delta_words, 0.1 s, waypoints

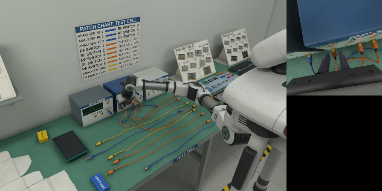R -118 805 1175, -27 90 33, 78 0 63, 28. Base. Camera 1666, 1 52 85, 100 -2 0

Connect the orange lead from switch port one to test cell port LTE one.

R right 11 up 17 near 4 tipaway 0 open 3 B500499500
